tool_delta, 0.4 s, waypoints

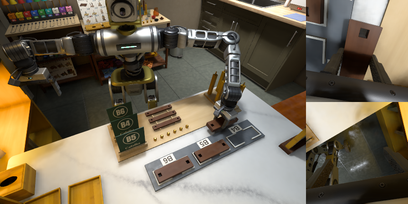R -494 479 533, 0 100 0, -99 0 -16, 110. L 358 704 539, -1 100 -1, -41 0 91, 54. Base. Camera 1512, -1 71 71, 100 1 0

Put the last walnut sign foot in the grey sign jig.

R500500500 L451428500500500500490 B500500500
